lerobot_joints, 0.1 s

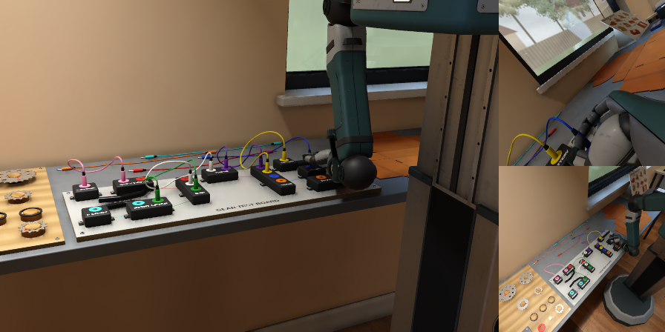R joints 94 111 96 -106 85, 69 -412 58, 55 -81 -21, -83 -55 -5, 0, tips 19 37 105, 19 54 108, 6 45 62. Torso joints 897. Base. Camera 533 737 426, -25 -92 -31, -97 26 2
{"j1.pos": 93.6, "j2.pos": 110.5, "j3.pos": 96.1, "j4.pos": -105.5, "j5.pos": 85.0, "grip.pos": 0, "thumb_x.pos": 19.4, "thumb_y.pos": 36.8, "thumb_z.pos": 105.4, "index_x.pos": 18.8, "index_y.pos": 54.0, "index_z.pos": 107.9, "middle_x.pos": 6.4, "middle_y.pos": 45.1, "middle_z.pos": 62.2, "t1.pos": 897.0, "forward.pos": 0.0, "left.pos": 0.0, "turn_left.pos": 0.0}

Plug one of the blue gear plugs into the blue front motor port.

{"j1.pos": 94.0, "j2.pos": 110.2, "j3.pos": 97.5, "j4.pos": -105.0, "j5.pos": 83.5, "grip.pos": 0, "thumb_x.pos": 22.8, "thumb_y.pos": 53.8, "thumb_z.pos": 96.1, "index_x.pos": 23.3, "index_y.pos": 37.0, "index_z.pos": 94.8, "middle_x.pos": 6.4, "middle_y.pos": 45.2, "middle_z.pos": 62.2, "t1.pos": 897.0, "forward.pos": 0.2, "left.pos": 0.0, "turn_left.pos": 0.0}
